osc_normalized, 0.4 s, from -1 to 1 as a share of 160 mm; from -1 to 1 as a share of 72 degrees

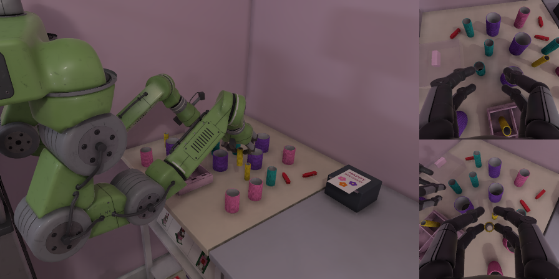R 579 -49 150, 53 37 -76, 58 -81 0, 15, tips 18 -15 147, 18 15 146, -18 16 147, -18 -17 147. L 576 138 119, 62 -13 -77, -21 -98 0, 49, tips 18 32 146, 18 -32 147, -18 -33 146, -18 33 146. Base. Camera -31 -724 654, 51 72 -47, 81 -58 1

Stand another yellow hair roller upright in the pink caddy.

[-0.375, 0.449, -0.014, -0.002, -0.002, 0.009, 0.77, 0.000, 0.000, 0.000, 0.000, 0.000, 0.000, 0.000, -0.008, -0.006, 0.000, 0.000, 0.000, 0.302, 0.067, -0.029, 0.000, 0.001, -0.032, 0.22, 0.000, 0.000, 0.000, 0.000, 0.000, 0.000, 0.000, 0.000, 0.000, 0.000, 0.000, 0.000, 0.000, 0.000, 0.000]
